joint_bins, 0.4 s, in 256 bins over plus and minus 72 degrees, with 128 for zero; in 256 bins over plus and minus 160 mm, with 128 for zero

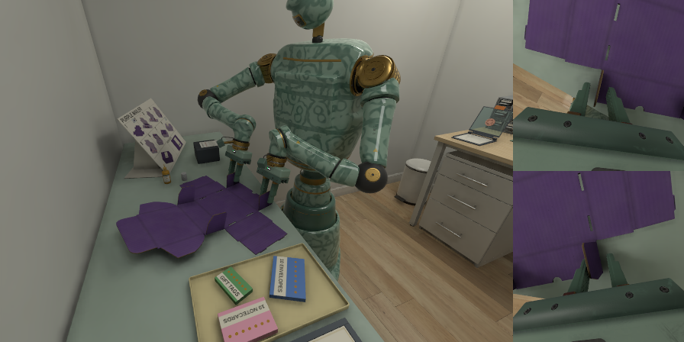R joints 70 36 -100 124 70 -100 126, 379 -118 839, 31 0 -95, -1 -100 0, 30. L joints 37 24 -63 120 69 -129 115, 381 83 843, 30 1 -95, -1 -100 -1, 30. Torso joints 342. Base. Camera 865 596 1314, -58 -67 -46, -76 65 -1

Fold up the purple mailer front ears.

128 128 128 127 128 128 128 0 128 128 128 128 128 128 128 0 128 128 128 128
